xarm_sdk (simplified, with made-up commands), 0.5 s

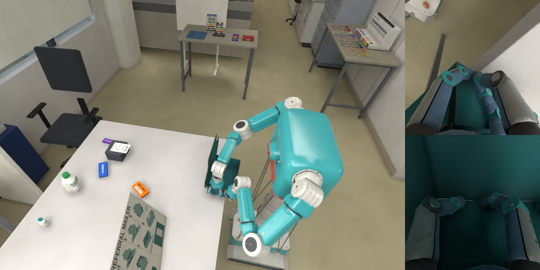R 408 115 902, 1 6 -100, -66 75 4, 35, tips 0 -22 124, 23 0 123, 0 26 124, -26 0 123. L 324 140 909, 23 -13 -96, 12 99 -11, 20, tips 0 4 121, 8 0 125, 0 -30 129, -9 0 123. Base. Camera 379 832 2097, 12 -69 -71, -98 -19 2
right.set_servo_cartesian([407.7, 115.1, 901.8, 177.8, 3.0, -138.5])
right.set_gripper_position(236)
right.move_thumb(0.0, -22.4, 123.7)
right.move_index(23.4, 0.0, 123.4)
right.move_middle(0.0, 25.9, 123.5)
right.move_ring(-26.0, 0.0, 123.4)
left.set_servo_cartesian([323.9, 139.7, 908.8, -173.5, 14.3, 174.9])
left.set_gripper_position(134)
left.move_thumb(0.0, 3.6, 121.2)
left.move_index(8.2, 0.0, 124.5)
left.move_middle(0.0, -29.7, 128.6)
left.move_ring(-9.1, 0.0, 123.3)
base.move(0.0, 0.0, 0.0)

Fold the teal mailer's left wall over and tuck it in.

right.set_servo_cartesian([408.0, 115.2, 901.7, 177.8, 3.0, -138.5])
right.set_gripper_position(0)
right.move_thumb(0.0, 0.5, 111.6)
right.move_index(-9.4, 0.0, 103.9)
right.move_middle(0.0, -6.6, 105.0)
right.move_ring(6.0, 0.0, 105.0)
left.set_servo_cartesian([323.4, 140.7, 907.3, -173.9, 14.1, 174.8])
left.set_gripper_position(4)
left.move_thumb(0.0, 2.1, 120.0)
left.move_index(2.1, 0.0, 121.4)
left.move_middle(0.0, -5.2, 120.2)
left.move_ring(-3.6, 0.0, 120.5)
